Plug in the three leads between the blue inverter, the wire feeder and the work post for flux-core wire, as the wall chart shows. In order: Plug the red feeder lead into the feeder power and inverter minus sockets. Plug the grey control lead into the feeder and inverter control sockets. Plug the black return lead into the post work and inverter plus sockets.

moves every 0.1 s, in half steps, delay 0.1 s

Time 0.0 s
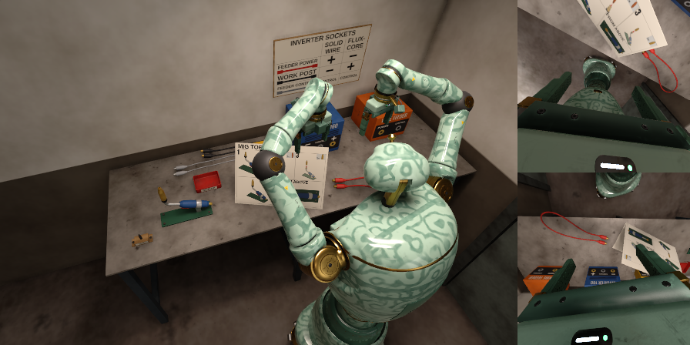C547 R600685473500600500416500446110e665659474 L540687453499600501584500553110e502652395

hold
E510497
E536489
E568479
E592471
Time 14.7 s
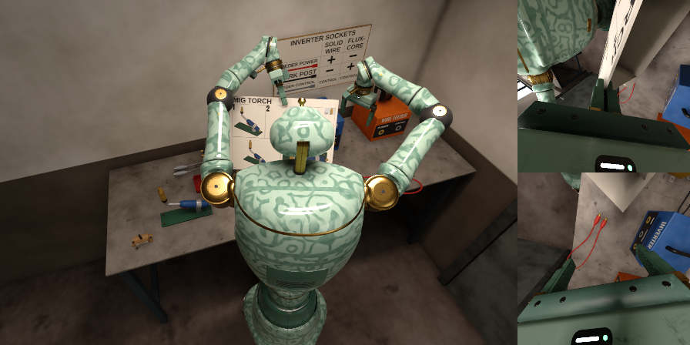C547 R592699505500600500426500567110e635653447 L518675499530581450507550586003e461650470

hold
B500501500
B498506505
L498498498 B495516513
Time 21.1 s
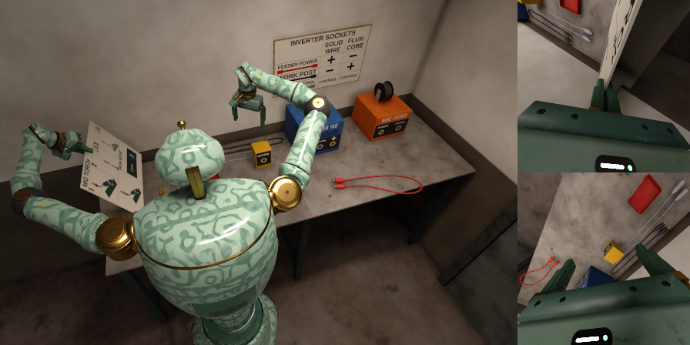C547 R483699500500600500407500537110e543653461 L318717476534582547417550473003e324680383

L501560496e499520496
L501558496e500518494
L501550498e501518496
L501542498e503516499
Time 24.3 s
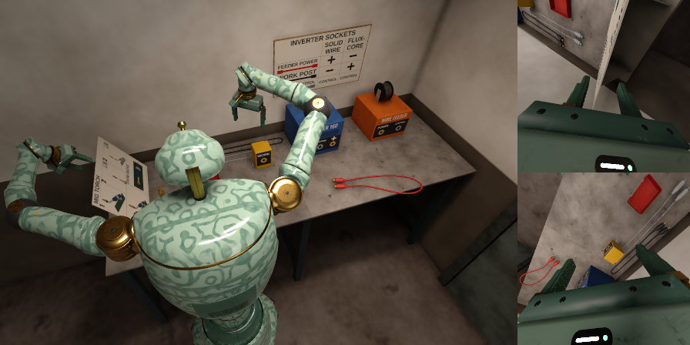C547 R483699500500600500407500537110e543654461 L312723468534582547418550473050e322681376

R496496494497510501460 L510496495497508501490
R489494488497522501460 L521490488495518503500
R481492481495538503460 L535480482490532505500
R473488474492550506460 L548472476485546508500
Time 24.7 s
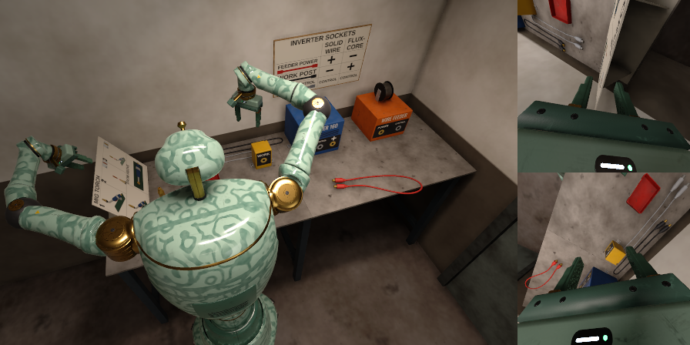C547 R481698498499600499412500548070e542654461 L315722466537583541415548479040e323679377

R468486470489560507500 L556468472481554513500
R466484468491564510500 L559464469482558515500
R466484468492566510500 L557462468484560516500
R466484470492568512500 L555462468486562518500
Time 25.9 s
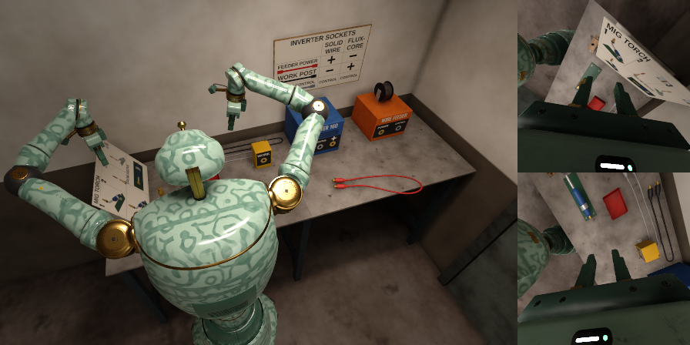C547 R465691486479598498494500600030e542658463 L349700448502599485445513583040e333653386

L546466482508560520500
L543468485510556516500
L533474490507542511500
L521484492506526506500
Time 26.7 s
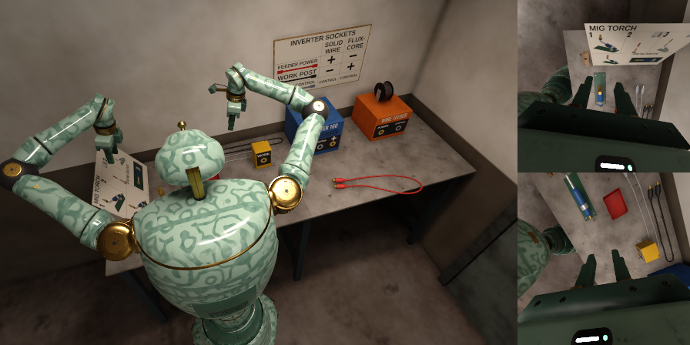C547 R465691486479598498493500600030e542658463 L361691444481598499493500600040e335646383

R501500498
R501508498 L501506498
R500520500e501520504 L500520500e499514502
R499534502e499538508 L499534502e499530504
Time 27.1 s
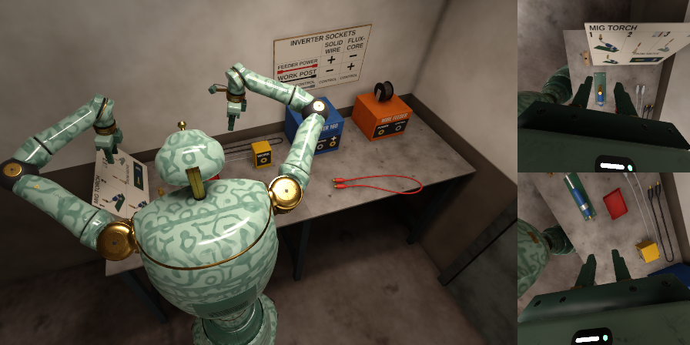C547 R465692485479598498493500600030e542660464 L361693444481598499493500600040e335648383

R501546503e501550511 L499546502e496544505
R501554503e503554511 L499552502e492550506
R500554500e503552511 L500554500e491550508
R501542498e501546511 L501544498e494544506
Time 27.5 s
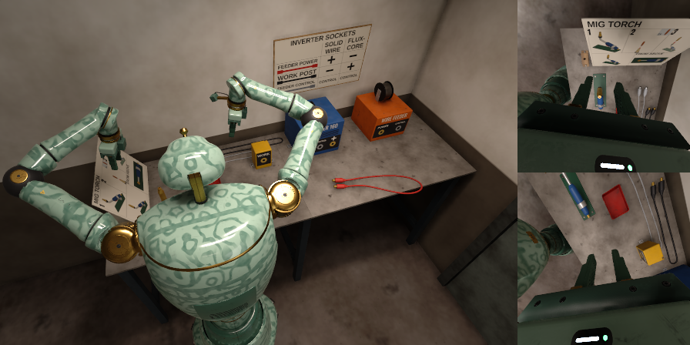C547 R465703486479598498493500600030e542671466 L361704445481598499493500600040e333658385

R501540498e501544511 L501540498498500499500e494542506
R501538498e499542510 L501536498e494540506
R500536500e499538510 L500534500e494538504
R500534500e499538510 L500534500e494538504
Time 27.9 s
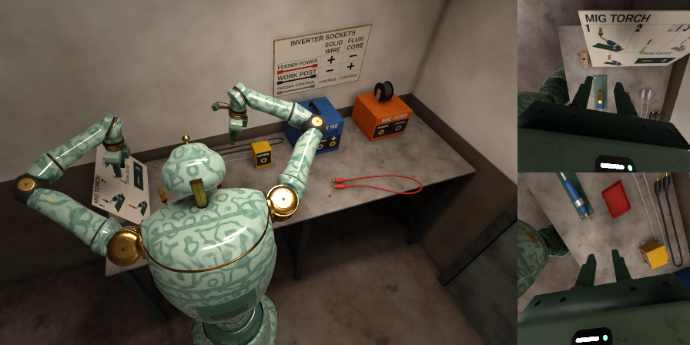C547 R465712486479598498493500600030e543680468 L361712445481598498493501600040e332667386

R501536498e499540510 L501536498e494540504
R501540498e501544511 L501540498e492544504
R501542498e500548513 L501542498e492546506
R501538498e500546513 L501538498e490546505
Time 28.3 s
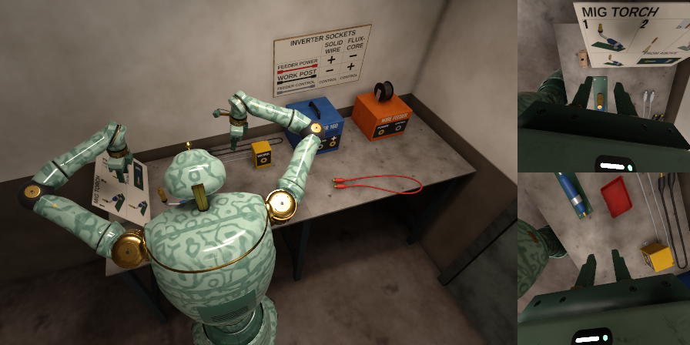C547 R465721486479598498493500600030e543690470 L361721445481598498493501600040e330676387

R501530496e498540512 L501528498502500501500e492540504
R502516494e499530508 L501516496e496528501
hold
hold
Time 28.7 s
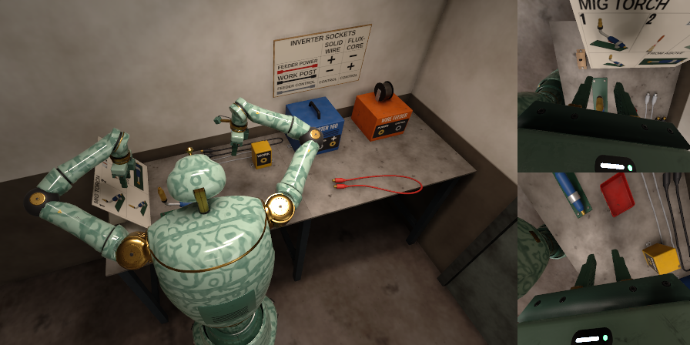C547 R465726486479598498493500600030e543696472 L361727444481598499493500600040e329683387

hold
hold
hold
hold
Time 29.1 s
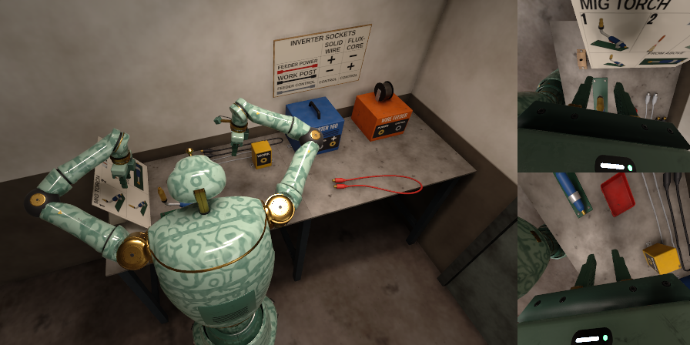C547 R465726485479598498493500600030e543696472 L361726444481598499493500600040e329682387

B499498500
B499493500
B498488500
B497484500
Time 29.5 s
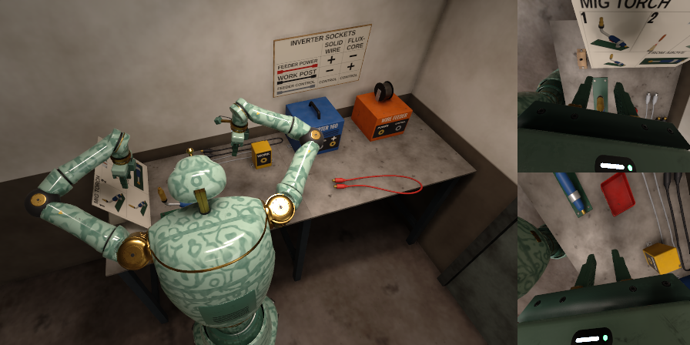C547 R467726486479598498493500600030e546696472 L362726444481598499493500600040e332682388

B496480500
B495476501
L503498499 B494472501
B493469500
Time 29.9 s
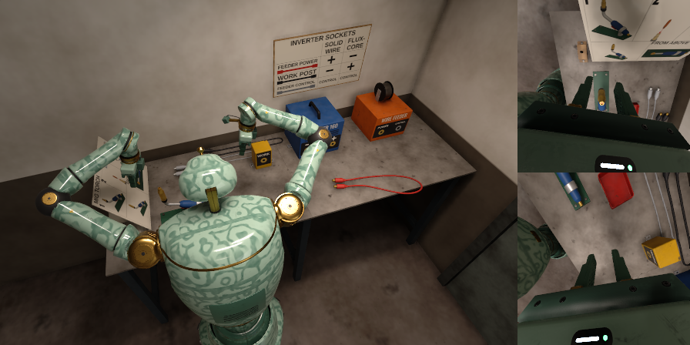C547 R476726487479598498493500600030e556696474 L372727445481598499493500600040e342682389

B492465500
B492461500
B491457500
B491455500
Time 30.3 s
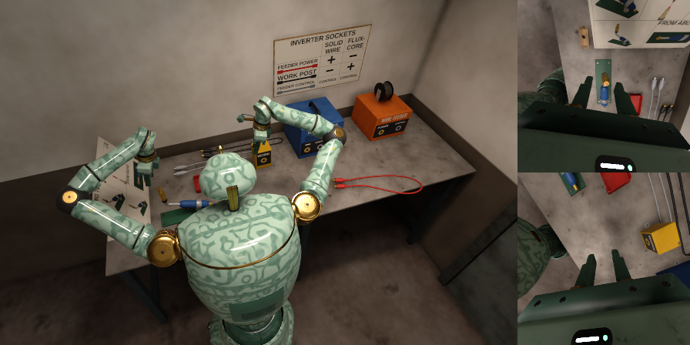C547 R492726489479598498493500600030e573696476 L388726447481598499493500600040e359682390

B490453500
B489450500
B489447501
B489446501
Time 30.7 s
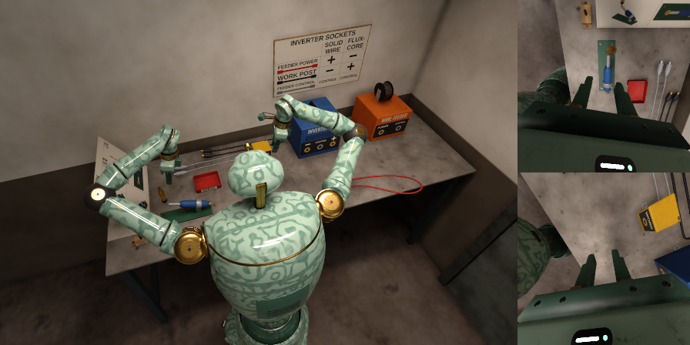C547 R514726491479598498493500600030e595696478 L410726449481598499493500600040e381682393

B489445500
B488443500
B488442500
B488442500
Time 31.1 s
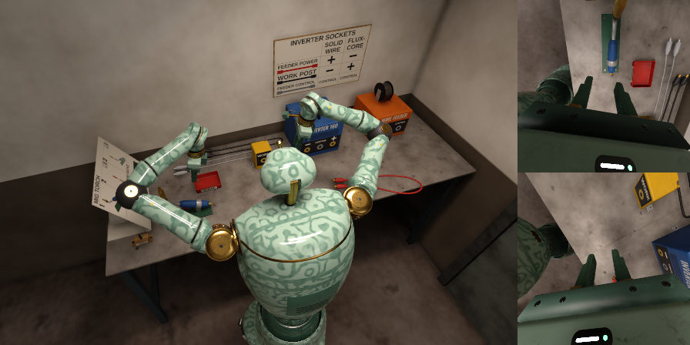C547 R539726494479598498493500600030e620696481 L434726452481598499493500600040e406682396

B488442500
B488442501
B488442501
B488442500
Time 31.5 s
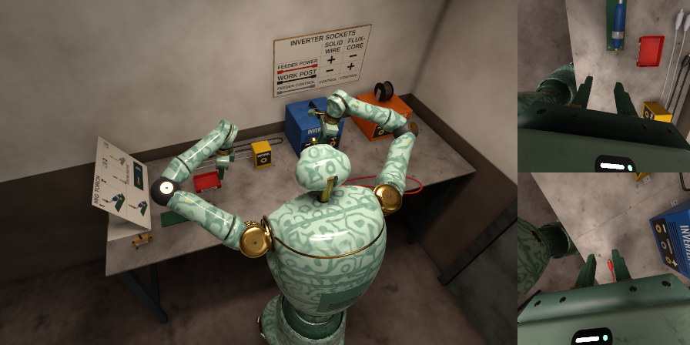C547 R564726497479598498493500600030e645696484 L460726455481598499493500600040e432682399

B488444500
B489446500
B489448500
B490451500
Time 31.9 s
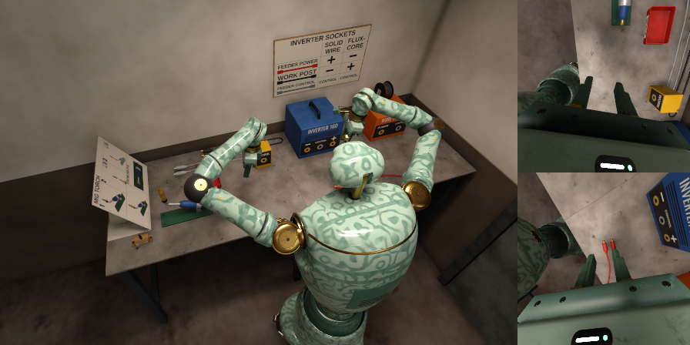C547 R589726500479598498493500600030e669696487 L485726458481598499493500600040e456682401

B490452500
B490454501
B491458501
B492461500
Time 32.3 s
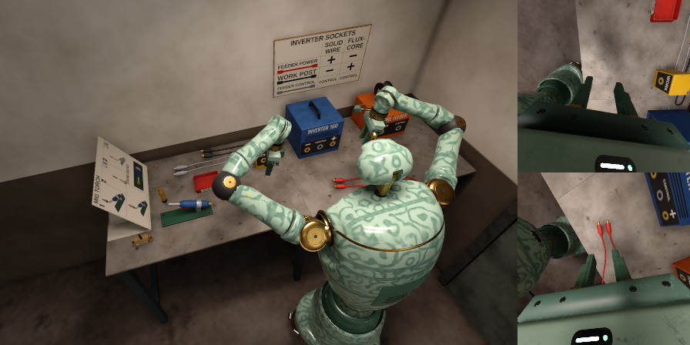C547 R610726502479598498493500600030e689696490 L505726460481598499492500600040e476682404

B493465500
B494469500
B494472500
B495476500
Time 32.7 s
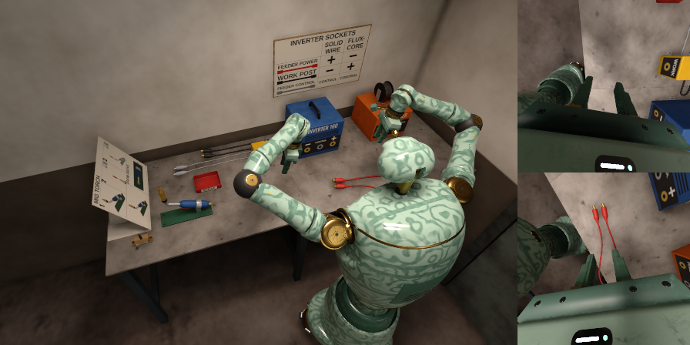C547 R624726504479598498493500600030e704696492 L520726462481598499493500600040e490682405

B496480500
B497484500
B497489500
B498494500
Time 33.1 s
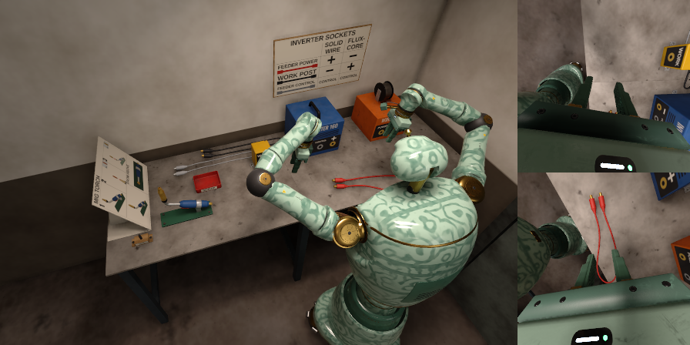C547 R633726505479598498493500600030e711696492 L528726463481598499492500600040e497682406

hold
hold
hold
hold
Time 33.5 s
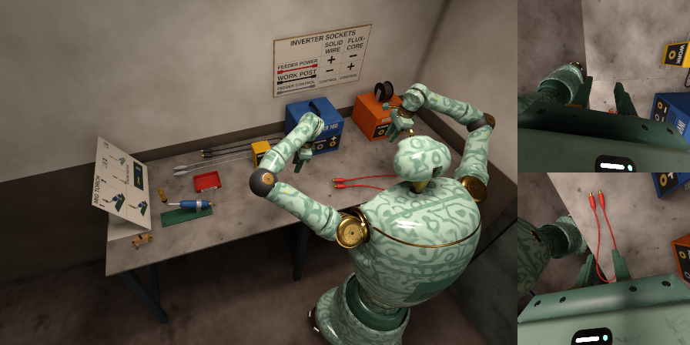C547 R633726505479598498493500600030e711696492 L529726463481598499492500600040e498682406

R499500497
R485508499499500502500
R468522500501500504500
R443540500499500508500
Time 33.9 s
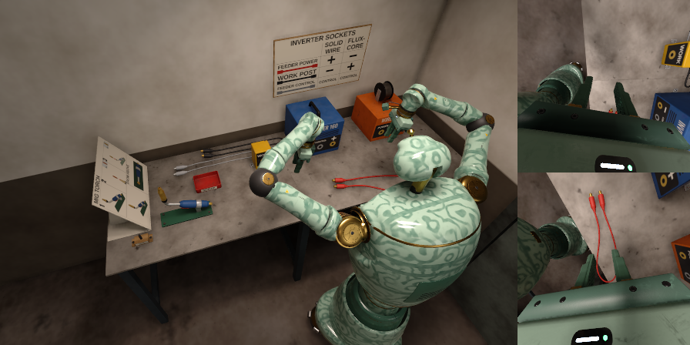C547 R631728505478598498493500600030e709698494 L529726463481598499492500600040e498682406

R422552501500500513500
R406562502499502515500
R402568503499502515500
R404570502499502515500
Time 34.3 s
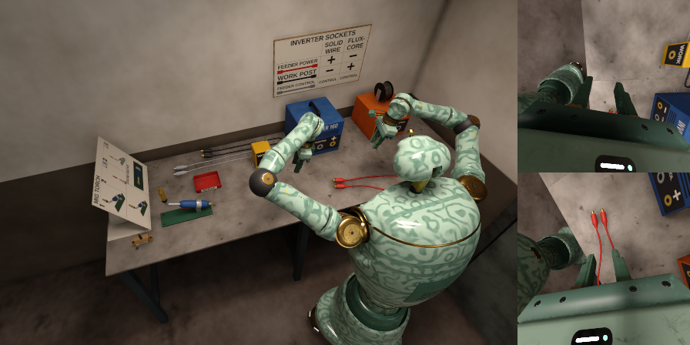C547 R614740506470595497493501600030e698707500 L529726463481598499492500600040e498682406

R411572500499502515500
R432578500501502511500
R453586501501500509500
R470588501502500507500
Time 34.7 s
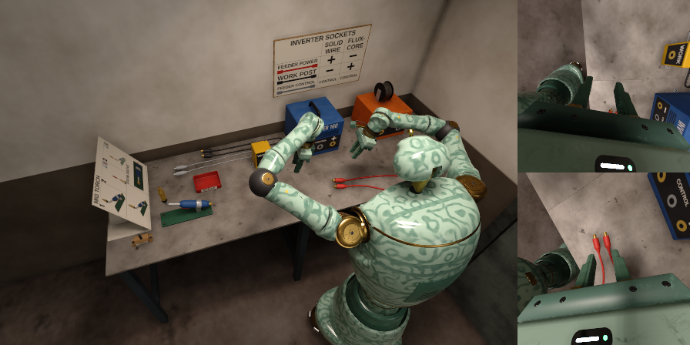C547 R597756506463593497494501600030e688718503 L529726463481598499493500600040e498682406

R481590500
R485588501
R487580502501502503500
R492558499
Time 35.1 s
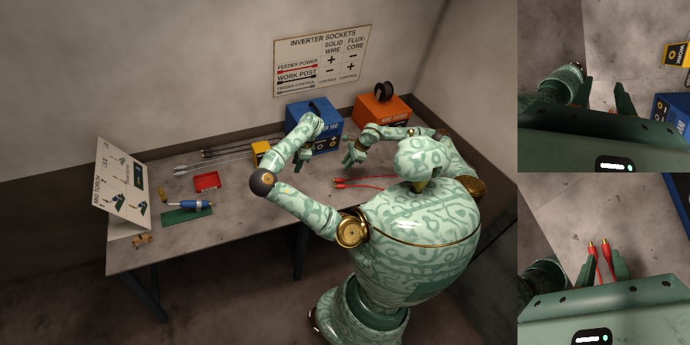C547 R592776506461592497494500600030e686729502 L529726463481598499492500600040e498682406

R496536499501500503500
R498518499
hold
hold
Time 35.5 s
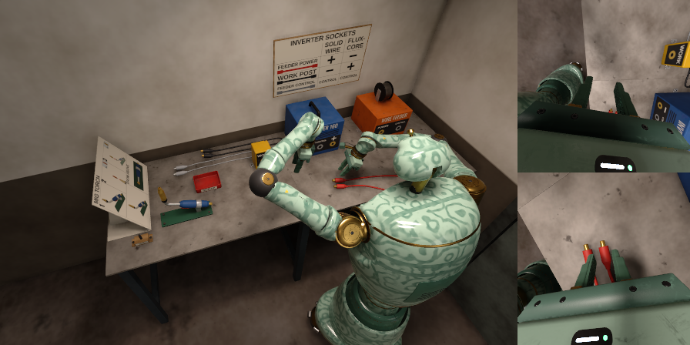C547 R591783506459591498494500600030e685732502 L529726463481598499492500600040e498682406

hold
R503512499
R504528499
R504542499500498500500
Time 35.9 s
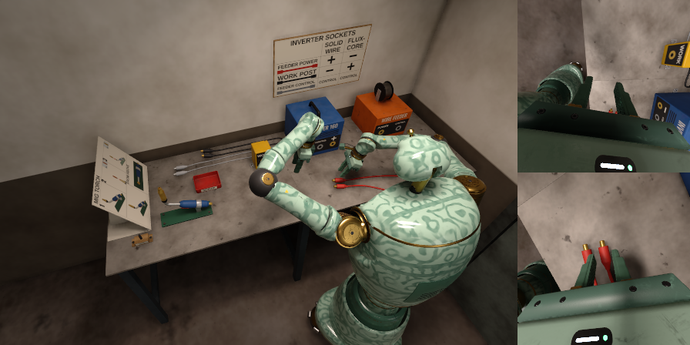C547 R592786506459591498494500600030e686734501 L529726463481598499492500600040e498682406

R503548499
R503542499
R503536499
R501526498
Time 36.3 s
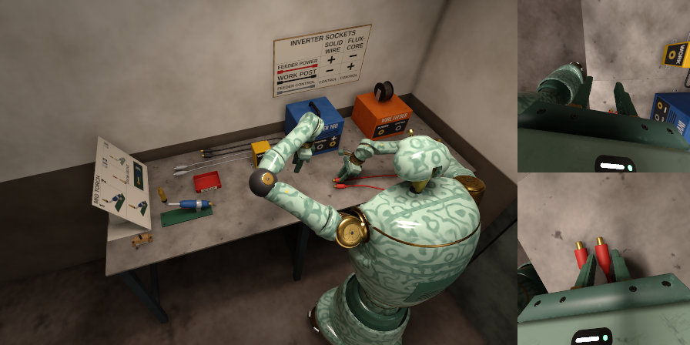C547 R592795506459591497493500600030e686739500 L529726463481598499492500600040e498682406

R501516498
R500506500
hold
hold
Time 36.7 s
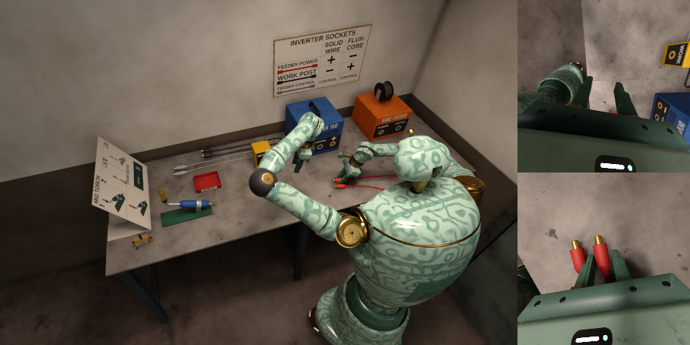C547 R592798506459591497493500600030e686740500 L529726463481598499492500600040e498682406

R501500498500500500470
hold
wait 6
R500488500
R501474498 L504500501
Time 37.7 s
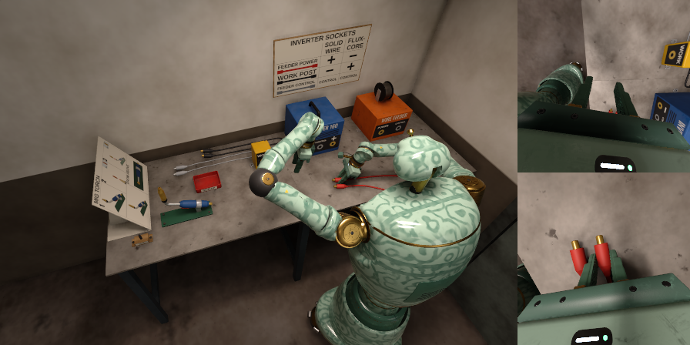C547 R592797506459591497493500600023e686740500 L529726463481598499492500600040e498682406

R504454499500502500500 L518506508499500502500
R514434503498506499500 L539516517
R533416507498512499500 L568528531500500506500
R553406512500518500500 L591540543499502508500
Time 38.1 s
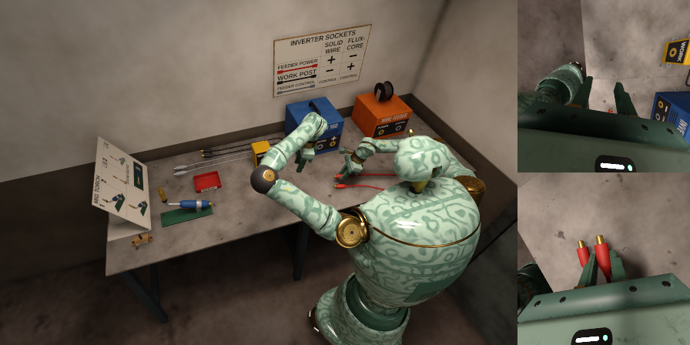C547 R594786506460591498497500600023e690733501 L535729466479598498492500600040e502682415

R573408516500524500500 L605546552499502508500
R590416520498532499500 L610548554501500509500
R608434524498538499500 L611548554501500509500
R620448526499542497500 L610548554500502506500
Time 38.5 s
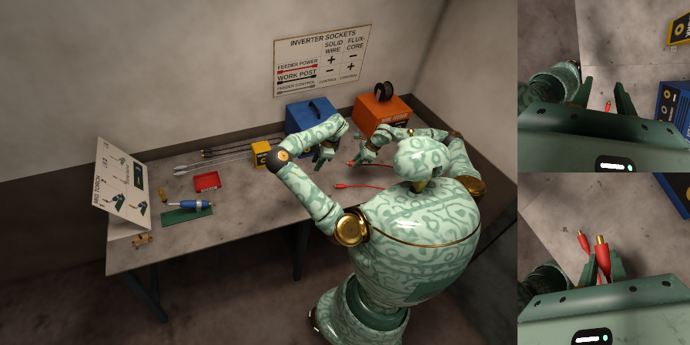C547 R611767510459591507517500599023e707724498 L557739478472596498493500600040e518683438

R626456528499544497500 L609548552500502506500
R626460526499544497500 L605552550502502507500
R625462525500544500500 L589562543502502507500
R616464524500542500500 L569572534503500505500
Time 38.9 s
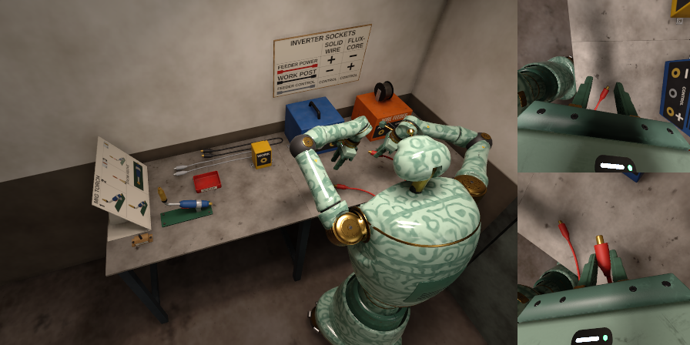C547 R638758516464591519548500588023e728719485 L580750489466594497494501600040e540689454

R588472519499532497500 L547584524501500503500
R557482513499520497500 L530594517501500503500e534568530
R527490507501510498500 L523596514e529572527
R510496501 L521590511
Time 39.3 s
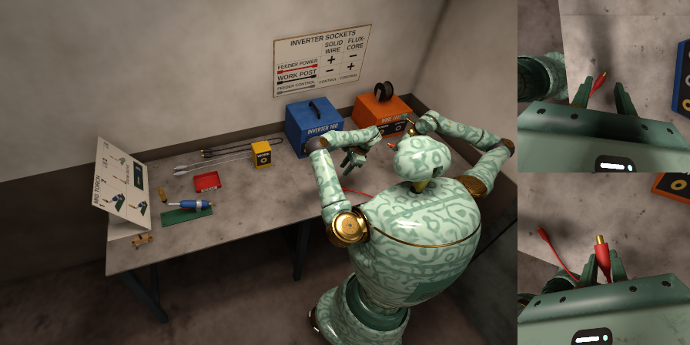C547 R654753520469591526565501576023e736718478 L589769494463593497493501600040e550702462

L516568508502502501500
L509544503
L504520501
L500506500
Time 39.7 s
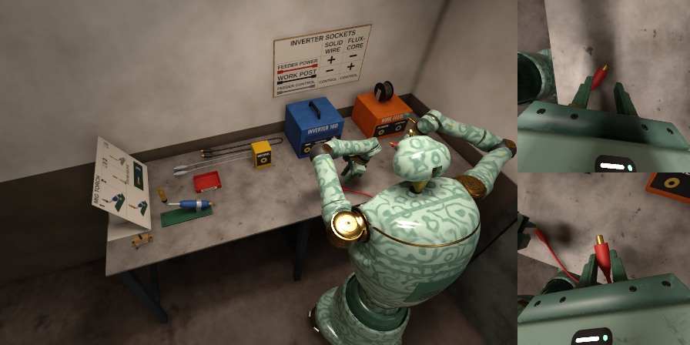C547 R655753520469591526565500576023e737718478 L593782496463593498494500600040e553710463

hold
hold
hold
hold
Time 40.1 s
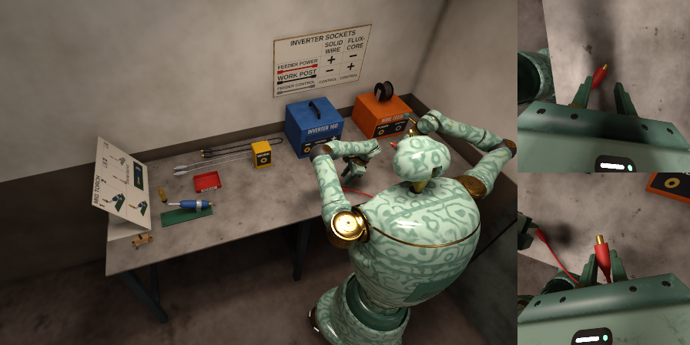C547 R655753520469591526565500576023e737718478 L593783496463593498494500600040e553710463

L500498500
hold
L500498500
hold
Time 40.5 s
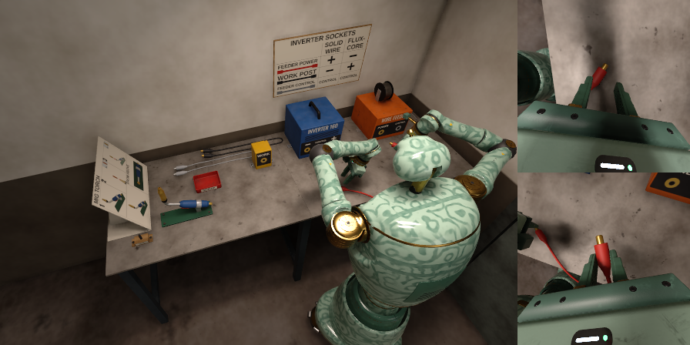C547 R655753520469591526565500576023e737718478 L593782496463593498494500600040e553710463

hold
hold
hold
L499502497500506500500
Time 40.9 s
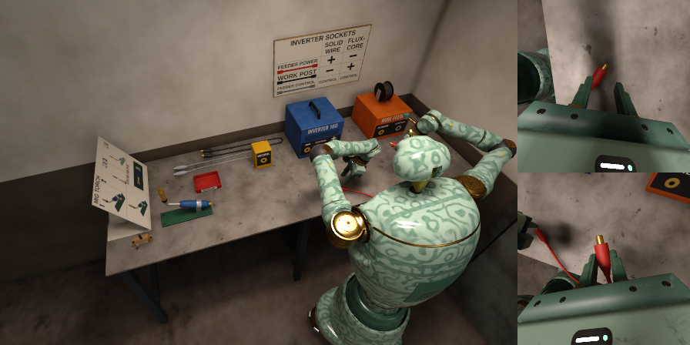C547 R655753520469591526565500576023e737718478 L593782496463593498494500600040e553710463

L497506495500516500500
L496510492500526500500
L495512490500532500500
L495514490500536500500
